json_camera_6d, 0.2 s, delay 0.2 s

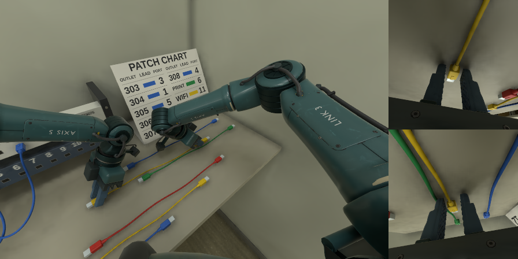R 14 45 625, 50 33 80, -63 -49 60, 22. L -269 189 448, -38 89 24, 70 45 -56, 23. Base. Head -17 39. Camera 445, 0 -78 -63
{"right": {"position": [0.014, 0.045, 0.625], "rotation": [-0.591, 0.806, 0.032, -0.634, -0.490, 0.598], "gripper": 0.022}, "left": {"position": [-0.269, 0.189, 0.448], "rotation": [0.610, 0.049, 0.791, 0.696, 0.445, -0.564], "gripper": 0.023}, "base": [0.000, 0.000, 0.000], "head": [-0.301, 0.681]}

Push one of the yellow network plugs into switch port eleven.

{"right": {"position": [0.035, 0.041, 0.636], "rotation": [-0.591, 0.806, 0.034, -0.634, -0.490, 0.598], "gripper": 0.022}, "left": {"position": [-0.269, 0.189, 0.449], "rotation": [0.609, 0.050, 0.791, 0.696, 0.445, -0.564], "gripper": 0.023}, "base": [0.000, 0.000, 0.000], "head": [-0.301, 0.681]}
